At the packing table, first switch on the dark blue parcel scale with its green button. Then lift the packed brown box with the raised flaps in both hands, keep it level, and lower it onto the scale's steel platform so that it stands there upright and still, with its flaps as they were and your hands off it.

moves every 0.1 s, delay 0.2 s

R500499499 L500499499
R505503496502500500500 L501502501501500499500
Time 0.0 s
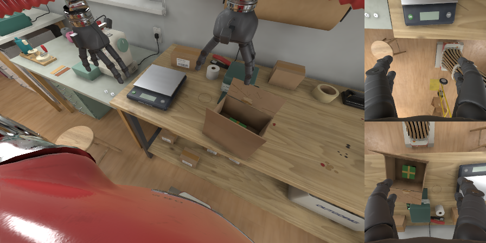C555 R534563341500600500410500544126t518426647i518574647m482574647r482426647e593517286 L437576357500600500590500456126t518574647i518426647m482426647r482574647e375527304

R514510491506500499500 L502507505503501497500
R526518486510499498500 L504513508504501495500
R536523481513499498500 L505519511506501494500e502548500
R541525478514499498500 L505521512507501493500e501537494
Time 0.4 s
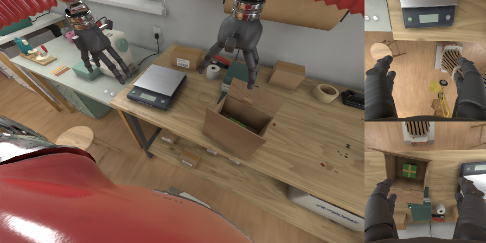C555 R538566339501600506410498544126t518426647i518574647m482574647r482426647e598518284 L438578358503600503589498455126t518574647i518426647m482426647r482574647e375533305

R543524475515499498500 L505521512507502493500
R543523475515499497500 L505521513507502493500
R543523476515499497500 L505522514508501493500
R543523477514499498500e540517450 L505522514508501492500
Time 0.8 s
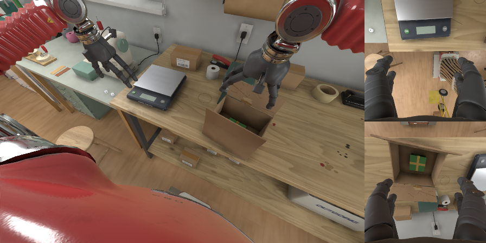C555 R556578330504596528409491541126t518426647i518574647m482574647r482426647e619524271 L440588364514598512588493453126t518574647i518426647m482426647r482574647e376552303

R543523476514499498500e535517447 L506521512507502493500
R542523476515499497500 L505521512507502493500
R541523477515499497500 L505521513507501493500
R541525478515499497500 L506522513507501492500
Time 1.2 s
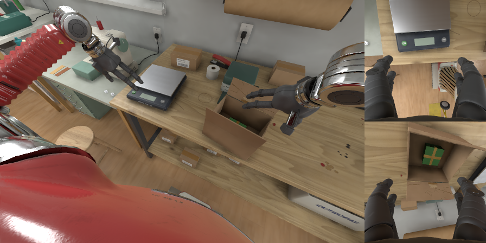C555 R575588321506587549408486537126t518426647i518574647m482574647r482426647e637531249 L443598371525594522586489450126t518574647i518426647m482426647r482574647e377565299

R541527478515499497500 L506522513507502492500
R540531478515499498500 L505523513508502493500
R538533479515500498500 L505522513508501493500
R533534483514500497500 L505520513507501493500
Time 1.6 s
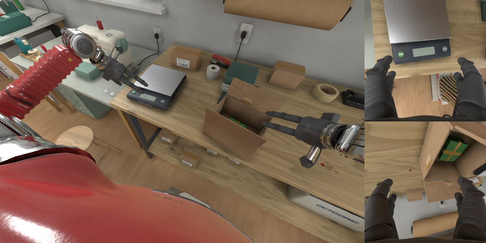C555 R594599312508573567407481532126t518426647i518574647m482574647r482426647e647542221 L446608377536588530583485446126t518574647i518426647m482426647r482574647e380576294

R528537486514499497500 L505520513506501493500
R522537489513499497500 L505518512506501494500
R516535491512499498500e495515487 L504516510506501494500
R510533494511499498500 L503514509505501494500e510517493
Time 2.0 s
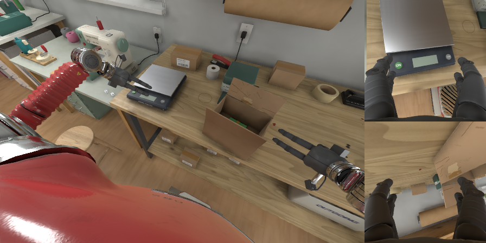C555 R607615306509558581406478527126t518426647i518574647m482574647r482426647e647550197 L448617383545581538580482443126t518574647i518426647m482426647r482574647e383584290

R504527497508499498500 L503511507504501496500
R501517499505500499500 L502507505503501498500
R501507500503500499500 L501503502
R500501500
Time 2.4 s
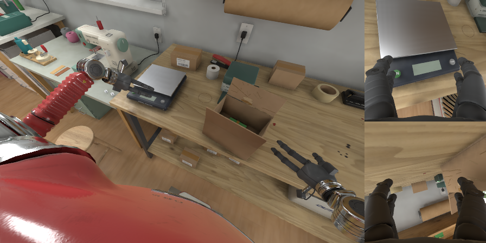C555 R611628304509546588405476522126t518426647i518574647m482574647r482426647e645557194 L450622387551575543578480441126t518574647i518426647m482426647r482574647e387591288

hold
hold
hold
hold
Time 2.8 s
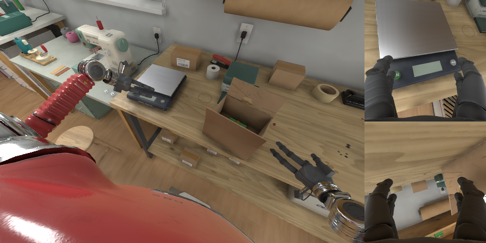C555 R611629304510544589405477522126t518426647i518574647m482574647r482426647e645559194 L450623387552574543578481440126t518574647i518426647m482426647r482574647e388592288

R500497499 L499498499
hold
L500498500
hold
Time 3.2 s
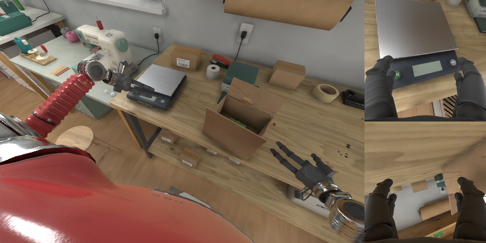C555 R611629304510544589405477522126t518426647i518574647m482574647r482426647e645559194 L450623387551574543578481440126t518574647i518426647m482426647r482574647e388591287

hold
L501505498500500499500
R499498500 L502511497
L502513498
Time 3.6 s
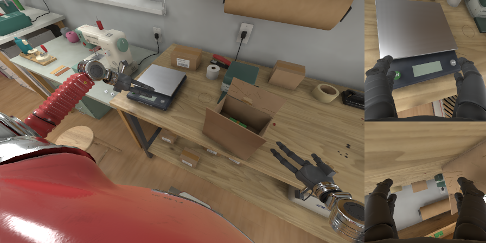C555 R611629304510544589405477522126t518426647i518574647m482574647r482426647e645559194 L450623387552574543578481440126t518574647i518426647m482426647r482574647e388591288

L501509500
hold
L500500499
R500499500 L504493498499500500500
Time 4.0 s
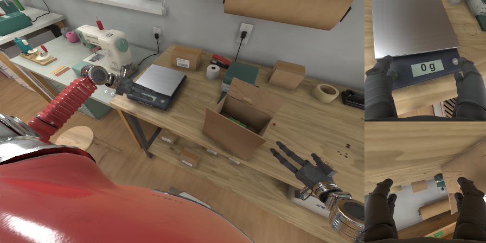C555 R611629304510544589405477522126t518426647i518574647m482574647r482426647e645559194 L451627387552574544578481440126t518574647i518426647m482426646r482574647e389593287

L510484496500500501500
L524479493501500502500e504500507
L536480490501500502500e510504510
R500498500 L543486488502500502500e513507512
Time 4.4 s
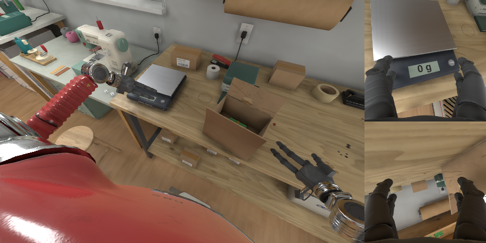C555 R611629304510544589405477522126t518426647i518574647m482574647r482426647e645559194 L454623386550574544578482440126t518574647i518426647m482425646r482574647e388592287

L545491487502501503500e517510513
L547494487502501503500
L547495487502500503500
R500499499 L547498487502500503500
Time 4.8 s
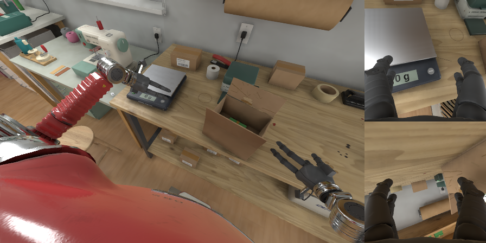C555 R611629304510544589405477522126t518426647i518574647m482574647r482426647e645559194 L473618381547575545578487439126t518574647i518426647m482426646r482574647e394595292

L546500487502501503500e532517512
R500498499501500500500 L545503486502501503500e535518509
L544504487502501503500e535516508
R500498500 L539505489502501502500
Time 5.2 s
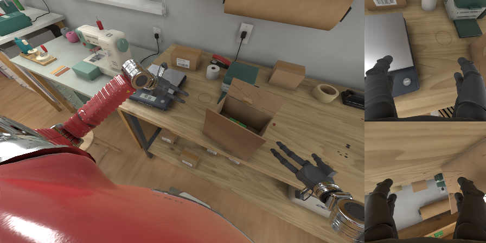C555 R611628303510544589405477522126t518426647i518574647m482574647r482426647e645558194 L493619376544576548579493439126t518574647i518426647m482426646r482574647e406601299

L533507490502500502500
L523508493
L514508495
L506505497500501500500
